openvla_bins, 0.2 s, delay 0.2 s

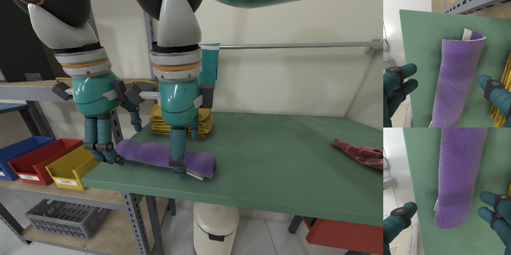R -11 45 260, 4 77 63, 12 -63 77, 82, tips 0 -49 146, 12 51 146, -12 49 146. L -144 29 289, 5 77 63, 15 -63 76, 81, tips 0 50 146, 12 -47 147, -12 -47 148. Base. Head 0 24. Camera 1073, 0 -91 -41

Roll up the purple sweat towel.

129 126 130 122 129 130 201 128 128 128 128 128 128 128 128 128 129 126 130 122 130 131 202 128 128 128 128 128 128 128 128 128 128 128 128 128 128
